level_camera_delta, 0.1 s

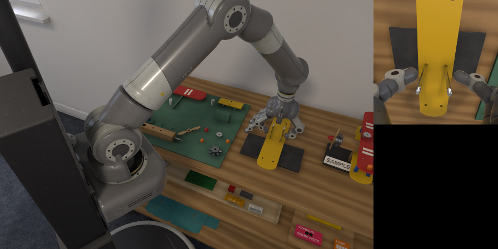R 340 765 784, 2 100 -2, -90 3 44, 59, tips 0 -42 166, 30 111 168, 0 41 168, -30 109 169. Base. Camera 1636, -1 67 74, 100 2 0

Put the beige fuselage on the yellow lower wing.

R499467500500500500499t500499500i500511491m500500500r500512491
